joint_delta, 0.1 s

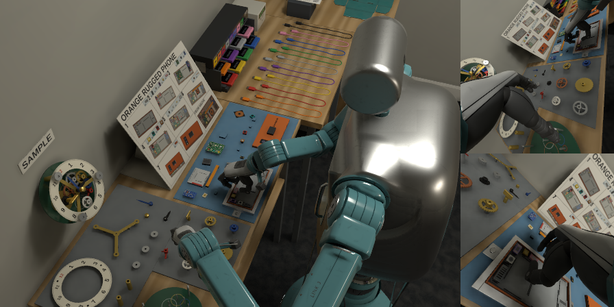R joints 23 9 -50 111 -12 -92 52, 423 -38 18, 0 0 -100, 100 -5 0, 14, tips 17 27 107, 17 67 108, 6 43 72. L joints 22 73 -20 123 76 -59 -3, 422 302 149, 0 0 -100, -77 64 0, 96, tips 15 12 123, 21 -106 124, 4 -106 125. Torso joints 317. Base. Camera 88 891 1253, 24 -64 -73, -94 -34 -1

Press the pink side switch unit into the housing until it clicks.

R514520507529548505450501t500500500i500500500m500500501 B500500500
